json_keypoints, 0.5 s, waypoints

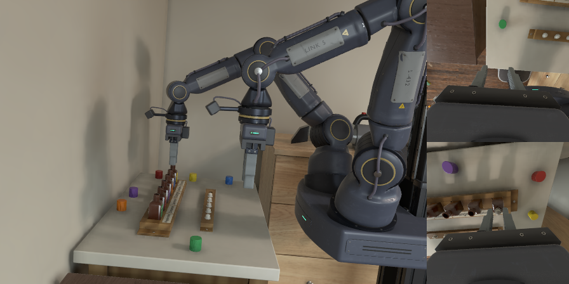R 570 -162 97, 0 0 -100, 0 -100 0, 22. L 362 279 172, 0 0 -100, -1 -100 0, 46. Base. Camera 434 1077 383, 1 -99 -17, -100 -2 8
{"right": {"points": [570.2, -162.6, 216.5, 570.2, -141.5, 96.5, 570.0, -183.3, 96.5]}, "left": {"points": [362.4, 279.3, 292.4, 361.7, 245.9, 172.4, 362.3, 312.0, 172.3]}, "base": [0.0, 0.0, 0.000]}

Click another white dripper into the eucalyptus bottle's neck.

{"right": {"points": [568.2, -160.8, 236.2, 567.8, -138.1, 116.1, 567.7, -183.8, 116.2]}, "left": {"points": [361.9, 279.1, 292.4, 361.6, 245.8, 172.5, 361.6, 311.9, 172.3]}, "base": [0.3, -0.3, 0.000]}
